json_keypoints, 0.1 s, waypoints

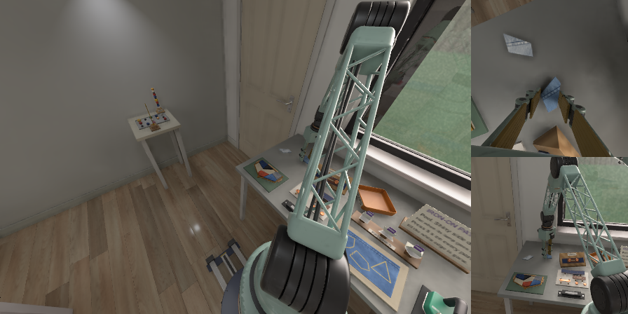R 404 -727 41, 0 0 -100, -50 -87 0, 49. Base. Camera 47 160 808, 59 -43 -68, -59 -80 0
{"arm": {"points": [403.6, -726.3, 161.1, 421.3, -696.7, 41.1, 386.8, -756.9, 41.2]}, "base": [0.0, 0.0, 0.000]}

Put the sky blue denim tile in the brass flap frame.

{"arm": {"points": [409.8, -703.8, 186.3, 423.4, -672.3, 66.3, 395.5, -735.1, 66.3]}, "base": [-0.1, 0.0, 0.000]}
